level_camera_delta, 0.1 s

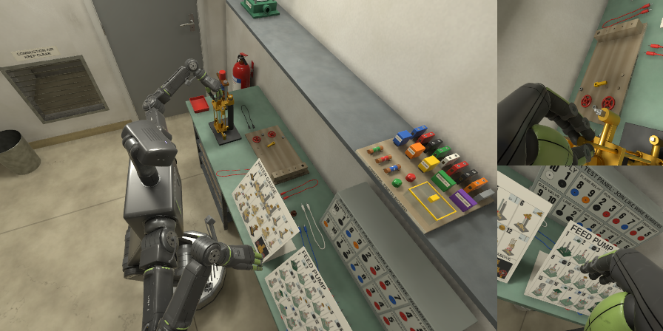R 12 908 276, 0 100 -1, 98 1 19, 96, tips 15 -12 123, 21 106 124, 4 106 125, -13 107 122, -28 104 102. L -150 973 1209, 11 99 10, -94 7 32, 2, tips 15 -38 124, 24 -53 125, 5 -57 125, -10 -43 56, -22 -42 51. Base. Camera 2114, 3 80 60, 100 -4 0

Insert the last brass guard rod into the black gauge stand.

R500500500t500500500 L500508499499500499498t499483494i499504498m500514493r500500500l500500500 B500500500
